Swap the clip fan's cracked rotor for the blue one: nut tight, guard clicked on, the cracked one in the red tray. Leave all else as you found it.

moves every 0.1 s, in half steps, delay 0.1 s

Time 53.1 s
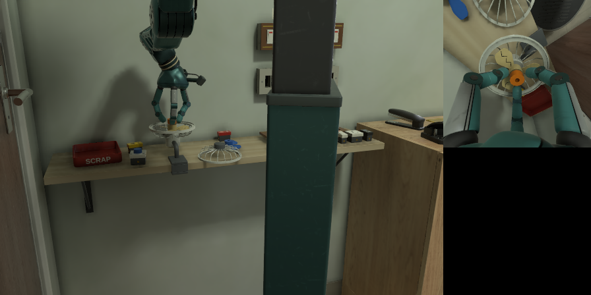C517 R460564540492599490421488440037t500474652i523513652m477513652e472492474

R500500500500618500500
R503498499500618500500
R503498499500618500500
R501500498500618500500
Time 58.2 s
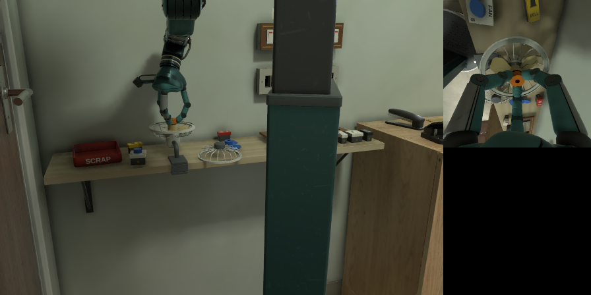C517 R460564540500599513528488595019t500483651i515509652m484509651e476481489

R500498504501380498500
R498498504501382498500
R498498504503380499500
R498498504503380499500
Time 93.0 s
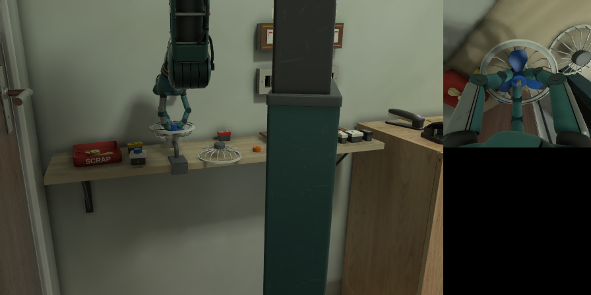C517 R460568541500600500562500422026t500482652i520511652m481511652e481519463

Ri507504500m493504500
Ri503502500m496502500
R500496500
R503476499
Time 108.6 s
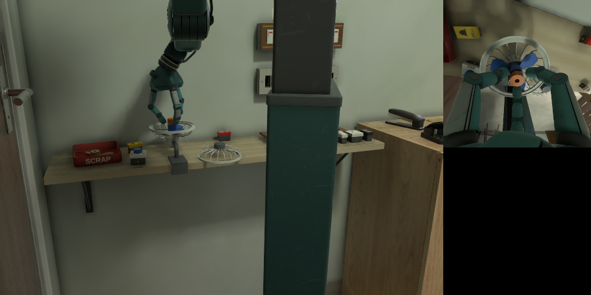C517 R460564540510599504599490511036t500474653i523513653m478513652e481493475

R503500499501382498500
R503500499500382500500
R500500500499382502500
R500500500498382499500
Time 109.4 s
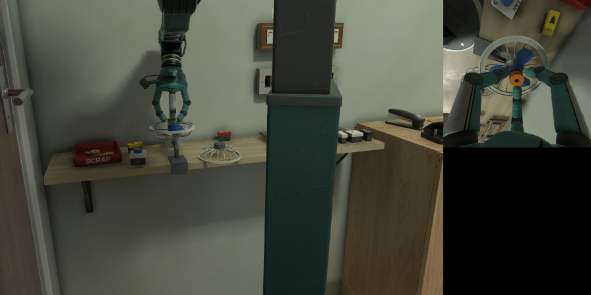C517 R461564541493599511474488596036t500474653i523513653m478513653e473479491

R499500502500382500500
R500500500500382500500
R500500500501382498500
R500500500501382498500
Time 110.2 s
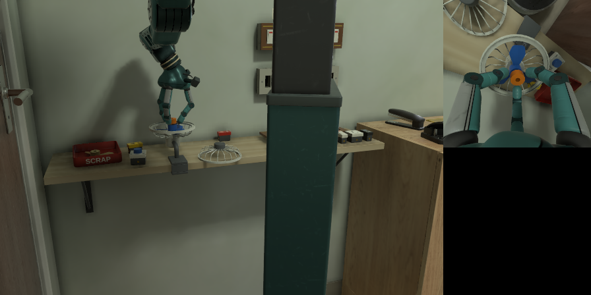C517 R460563541489599493405487470036t500474653i523513653m478513653e471490478

R500500500500408500500
R500500500502436501500
R502500501502470501500
R501500498500492500500
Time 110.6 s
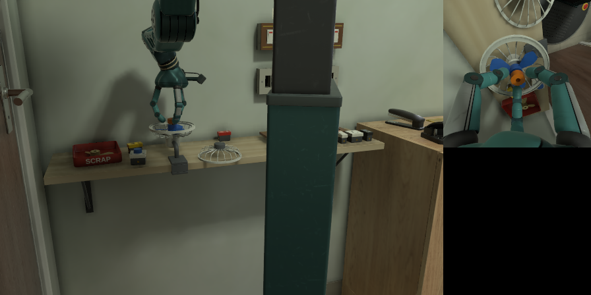C517 R460563541498599487453488413036t500474653i523513653m478513653e474495471

hold
hold
hold
R500500500t500505500i495497500m504497500
hold
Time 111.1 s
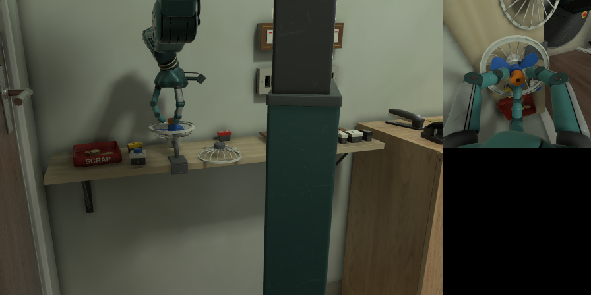C517 R460563541498599487456488411036t500474653i523513653m478513653e474495470

Rt500505500i495497500m505497500
Rt500505500i495497500m505497500
Rt500505500i499499499m505497500
Rt500503500m505497500
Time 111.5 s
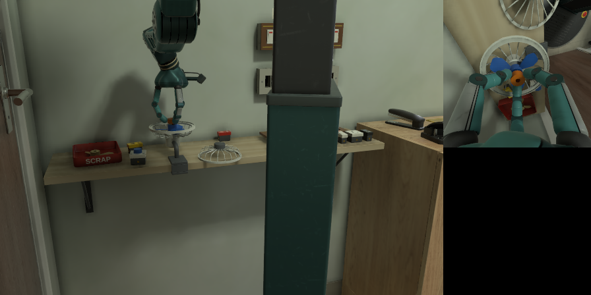C517 R460563541498599487456488411024t500480653i518511654m483510653e474495470

Rt500510495i485492492m512493493
Rt500518489i474485484m523487484
R500502500500512500500t500521488i471483482m526485482
R500500500500540500500t500520489i473484483m525486483
R500498500500570500500
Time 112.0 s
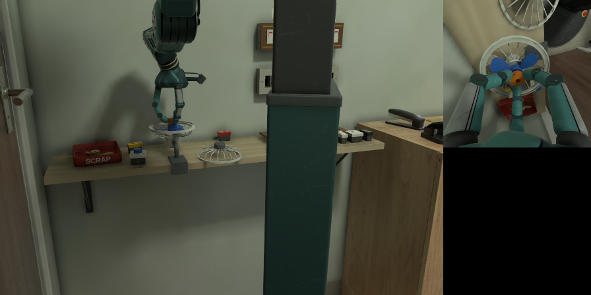C517 R461564541498599487453488412020t500483652i517510652m485509652e474495470

R499500497500596500500t500522488i470483480m528484480
R499500497500612500500t500525485i468481476m531482476
R499498497500618500500t500527484i465480473m534481473
R496498498500618500500t500527483
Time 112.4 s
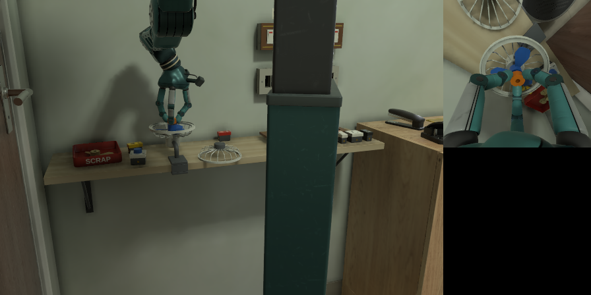C517 R461564541491599491415488448020t500483652i517510652m485509652e471491477

R496498498498618499500
R496498498498620499500
R496498498499620502500
R496498500499618502500
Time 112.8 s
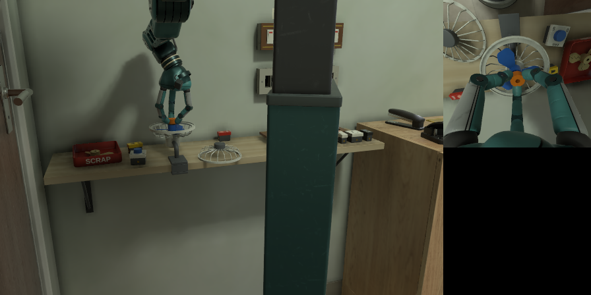C517 R461564540488599501405488530019t500483651i516509652m485509652e470483487

R494498500499618502500
R493498501500620500500
R495498502499620502500
R495498502501618503500
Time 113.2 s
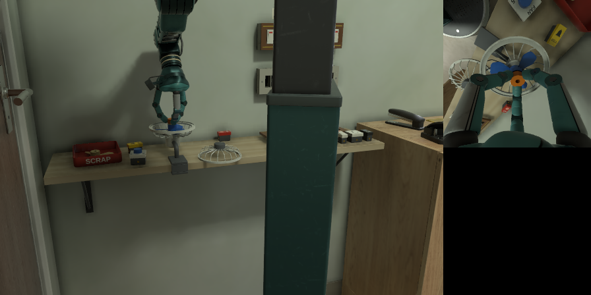C517 R461564540494599511471488595019t500483651i516509652m484509652e472479491

R494498504501618503500
R494498504501620503500
R496498505502620501500
R496498505502618501500
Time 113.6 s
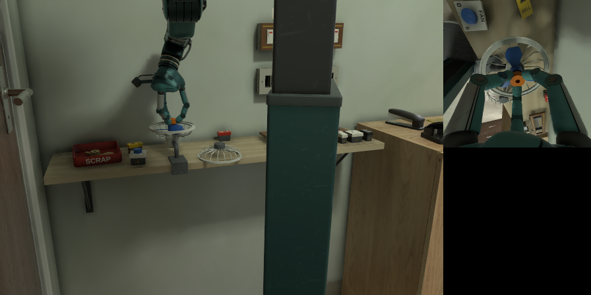C517 R460564540503599512544488589019t500483651i516509652m484509652e477485486

R498498506502618501500
R498498506504618502500
R498498504504618502500t500526484i466481474m535480471
R500498504502618501500
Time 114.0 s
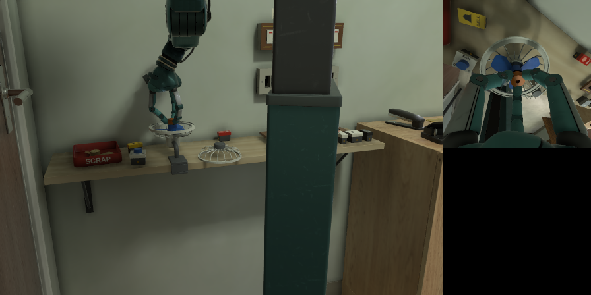C517 R460564540512599504598487514019t500483651i516509652m484509652e480492476

R500498504500618500500
R500498504502610501500
R499498502503592499500
R499498502503564499500
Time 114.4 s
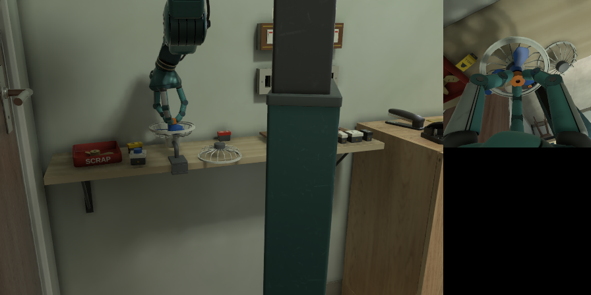C517 R460564541512599495582487444019t500483651i516509652m484509652e479496469

R499498502502532501500
hold
hold
hold
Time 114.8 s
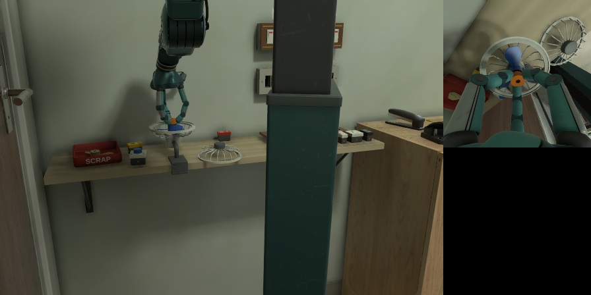C517 R460564541509599492554488417019t500483651i516509652m484509652e479497467

hold
Rt500515493i479489488m521488487
Rt500501499i498499499m502499499
Rt500499500i501500500m499500500
Rt500499500i501500500m499500500
Rt500498500i501500500m499500500
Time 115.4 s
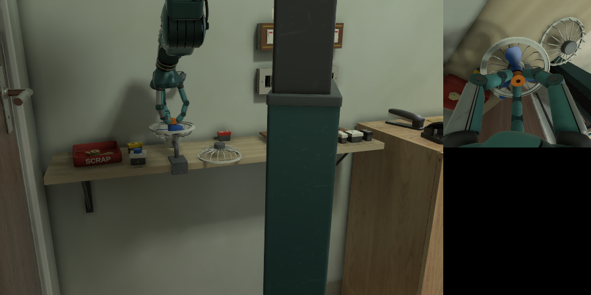C517 R460564541509599492554489417024t500482652i518510653m482510653e478497467

Rt500497499i501501499m499500499
Rt500494500i504503499m496503499
Rm495503499
Rt500496501i503502500m496502500
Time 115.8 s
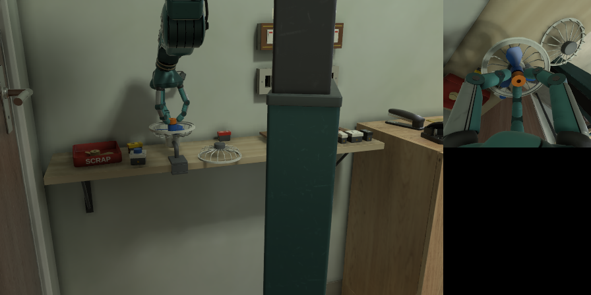C517 R460563541509599492555488417028t500479651i520511652m480511652e478497467

Rm499501500
R501502498498488499500t500498501
R499502497498460499500
R499500497500430500500
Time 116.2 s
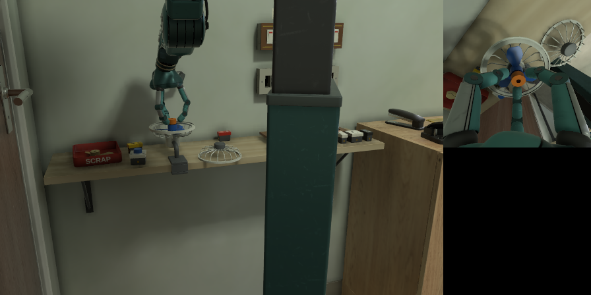C517 R460564541510599492557488419036t500475652i522513652m477513652e478497467

R501500498500404500500
R501500498500388500500
R500500500500382500500
R501500498500382500500
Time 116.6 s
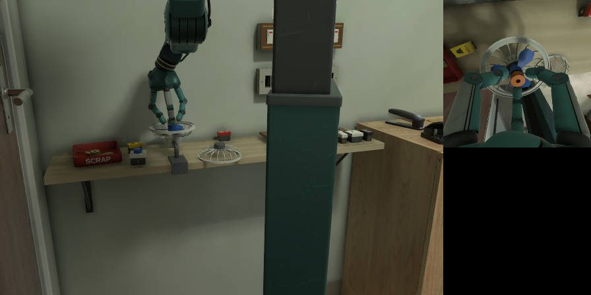C517 R460564540513599501597487479036t500474652i522513652m477513652e480495471

R500498500499382502500
R502498501497382501500
R502498501498382499500
R501500498500382500500
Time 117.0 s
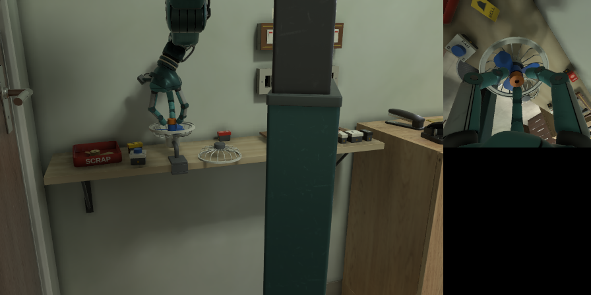C517 R460564541508599510579487560036t500474652i522513652m477513652e479489481

R500500500500382500500
R500500500500382500500
R500498500498382499500
R500498500498382499500
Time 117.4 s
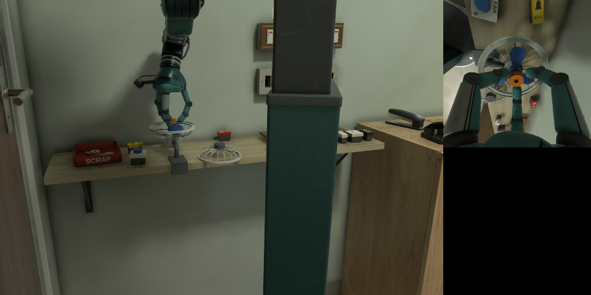C517 R460564540497599513506487599036t500474652i522513652m477513652e475481489

R501498503500382500500
R500500500500382500500
R500500500500380500500
R500500500500380500500
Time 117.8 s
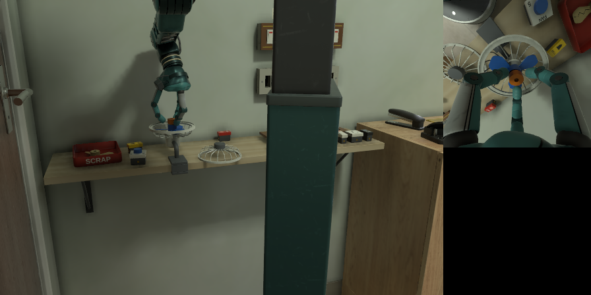C517 R460564541489599507437487577036t500474652i522513652m477513652e471479491

R500500500501382498500
R497500501501382498500
R499500502500382500500
R500500500500382500500
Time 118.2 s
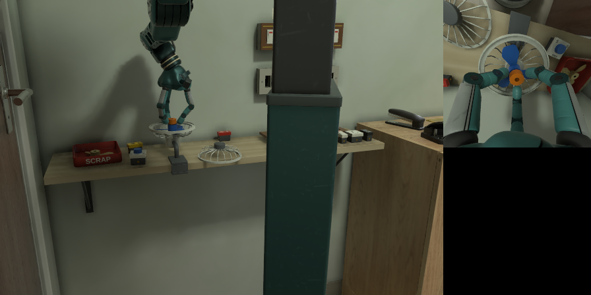C517 R460564541488599495401488491036t500474652i522513652m477513652e469486483

R498500499500382500500
R498500499501392498500
R500500500503410499500
R501500498502436501500
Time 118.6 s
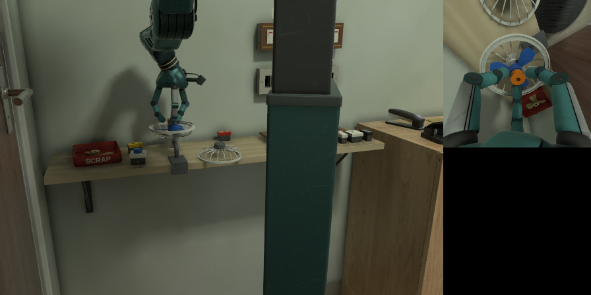C517 R460564541496599488439488422036t500474652i522513652m477513652e472493473

R501500498500468500500
hold
hold
hold
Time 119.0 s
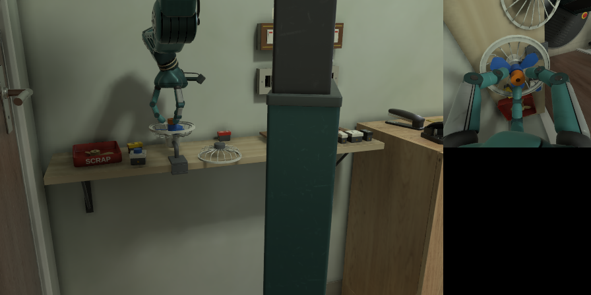C517 R460564541498599488457488411036t500474652i522513652m477513652e474495470

R500500500
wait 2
Rt500505500i497498500m504498500
hold
Rt500505500i496498500m504498500
Rt500505500i496498500m504498500
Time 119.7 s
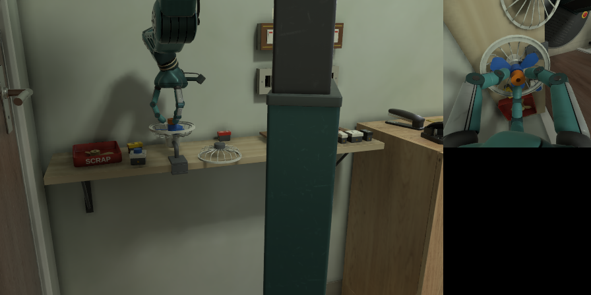C517 R460564541498599488456488411031t500477652i521512652m479512652e474495470

Rt500505500m504498500
Rt500505500i501500500m504498500
Rt500500499m504498500
Rt500506497i493496497m506497497
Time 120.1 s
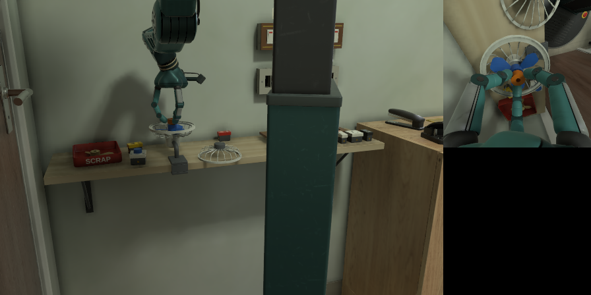C517 R460564541498599488456488411024t500481653i519511653m483510652e474495470

Rt500516492i479488489m518490489
Rt500522489i472484483m525486483
R500500500500514500500t500521489
R501500498500540500500
R501500498499570502500
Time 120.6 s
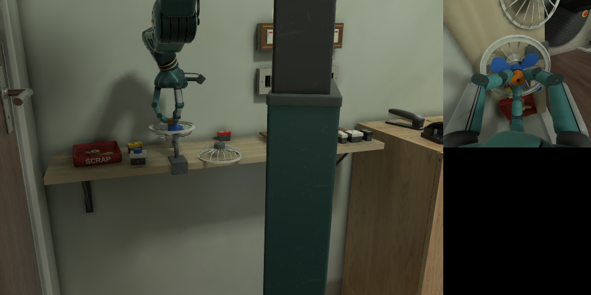C517 R460564541498599488453488413020t500483652i518510652m485509651e473495471

R501500498499596502500t500522487i472484481m525486482
R502500496500612500500t500525485i469482478m528484479
R500500496498618499500t500527483i466480474m531482475
R498500495498620499500t500527483
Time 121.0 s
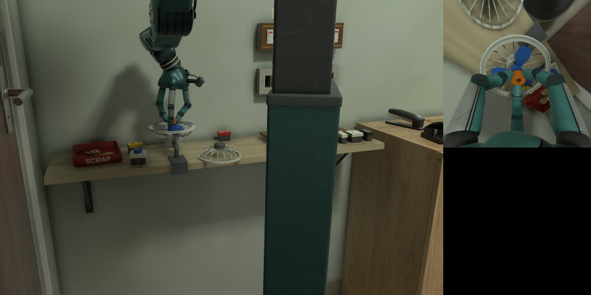C517 R461564541490599492410488457019t500484652i518510652m485508651e471490477

R497498497500620500500
R495498496500618500500i466480474
R494498498499618502500
R494498498499620502500
